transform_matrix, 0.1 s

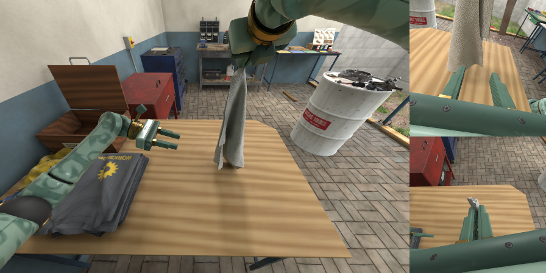R 537 -101 1295, 78 0 -63, 12 -98 15, 4. L 511 108 1037, -2 -94 -35, -100 2 1, 44. Base. Head 0 42. Camera 148 0 1387, 74 0 -67, 0 -100 0
right matrix: 0.615 0.123 0.779 0.537 0.193 -0.981 0.003 -0.101 0.765 0.148 -0.627 1.295; gripper: 0.004
left matrix: -0.002 -1.000 -0.022 0.511 -0.345 0.021 -0.938 0.108 0.938 0.006 -0.345 1.037; gripper: 0.044
base: 0.000 0.000 0.000
head: -0.001 0.732

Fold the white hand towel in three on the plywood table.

right matrix: 0.615 0.121 0.779 0.537 0.190 -0.982 0.003 -0.101 0.766 0.146 -0.627 1.296; gripper: 0.003
left matrix: -0.002 -1.000 -0.022 0.511 -0.345 0.021 -0.938 0.108 0.938 0.005 -0.345 1.037
head: -0.002 0.732
